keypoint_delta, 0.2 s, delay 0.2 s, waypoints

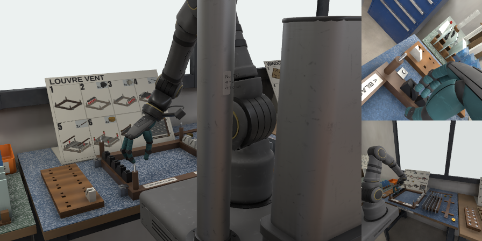R -118 342 872, 0 100 0, -86 0 -51, 27, tips 13 19 104, 18 59 105, 3 60 105. Base. Camera 421, 0 26 96, 100 1 0

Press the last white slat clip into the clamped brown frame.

R456500450492500497500499501t500500500i500499500m500500500 B500501500
